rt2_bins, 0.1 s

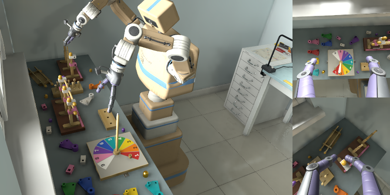R 499 -377 281, 39 -40 -83, -71 -70 1, 19, tips 0 -18 146, 0 18 146. L 499 377 362, 37 0 -93, 0 -100 0, 126, tips 0 75 146, 0 -74 147. Base. Camera 789 1264 1051, -40 -71 -58, -90 43 9

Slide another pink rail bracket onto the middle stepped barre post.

0 128 128 128 128 128 128 216 128 128 128 128 128 128 128 127 128 128 128 128 0 128 128 128 128 128 128 128 128 128
